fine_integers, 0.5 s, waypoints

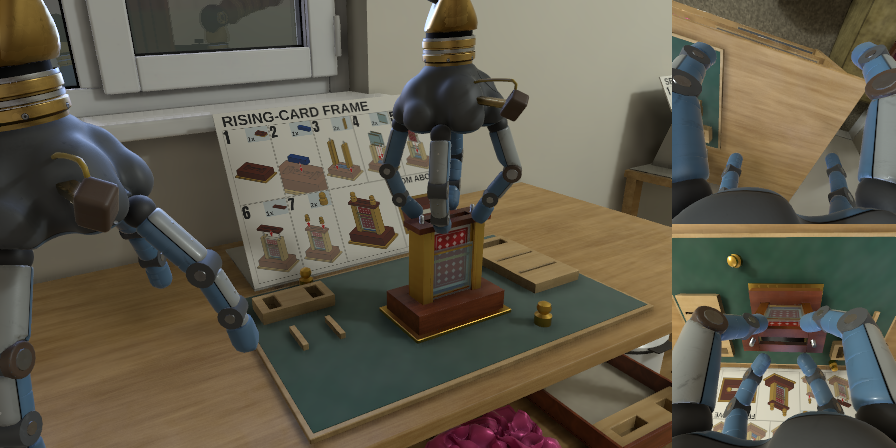R 611 -277 913, 1 -4 -100, 77 63 -1, 61, tips 0 -41 179, 41 0 179, 0 40 178, -40 0 179. L 547 143 906, 1 -10 -100, -83 56 -7, 195, tips 0 110 179, 110 0 179, 0 -110 179, -110 0 179. Base. Camera 154 155 1127, 81 -47 -35, -52 -85 -5
61107,-27730,91271,13307,28153,-447,6148,0,-4072,17859,4066,-47,17857,0,4036,17849,-4049,9,17866,54667,14287,90630,14568,-27421,1455,19540,0,10977,17882,10982,0,17880,-1,-10982,17879,-10979,2,17881,0,0,0

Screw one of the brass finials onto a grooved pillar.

61107,-27730,94771,13308,28148,-442,6464,0,-4129,17898,4166,53,17857,-39,4167,17878,-4205,37,17894,54658,14270,90663,14360,-27536,1449,19540,0,10977,17882,10982,0,17880,-1,-10982,17879,-10979,2,17881,28,-1,1
